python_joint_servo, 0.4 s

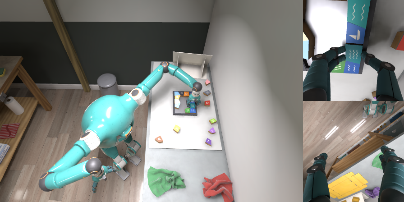R joints 155 106 -88 118 126 -115 -39, 333 -341 260, 0 0 -100, 0 100 0, 126, tips 0 -75 146, 12 74 147, -12 74 147. L joints 129 117 -110 99 -77 83 42, 399 548 45, 0 0 -100, 80 60 0, 34, tips 0 26 145, 12 -25 146, -12 -25 146. Torso joints 389. Base. Camera 756 -408 1412, -39 46 -80, 78 62 -2
right.servo_j([2.713, 1.849, -1.538, 2.055, 2.206, -2.006, -0.685])
right.gripper.move(0.126)
right.move_thumb(0.000, -0.075, 0.146)
right.move_index(0.012, 0.074, 0.147)
right.move_middle(-0.012, 0.074, 0.147)
left.servo_j([2.258, 2.043, -1.918, 1.728, -1.352, 1.455, 0.737])
left.gripper.move(0.034)
left.move_thumb(0.000, 0.026, 0.145)
left.move_index(0.012, -0.025, 0.146)
left.move_middle(-0.012, -0.025, 0.146)
torso.move(0.389)
base.move(0.000, 0.000, 0.000)

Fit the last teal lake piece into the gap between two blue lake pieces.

left.gripper.move(0.041)
left.move_thumb(0.000, 0.029, 0.145)
left.move_index(0.012, -0.029, 0.146)
left.move_middle(-0.012, -0.029, 0.146)
